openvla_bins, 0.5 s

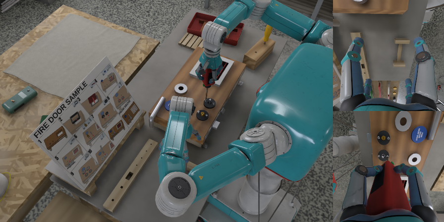R 165 -137 1287, 1 60 80, -33 -76 57, 35, tips 0 -26 122, 23 0 122, 0 22 122, -25 0 122. L 50 117 1192, 1 60 80, 96 -23 16, 126, tips 0 73 123, 72 0 123, 0 -73 123, -73 0 123. Base. Camera 1229, -1 -60 -80

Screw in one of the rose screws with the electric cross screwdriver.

128 129 130 128 128 128 41 128 127 128 128 128 128 128 128 128 128 128 128 128 128 128 128 128 128 255 128 128 128 128 128 128 128 128 128 128 128 128 128 128 128
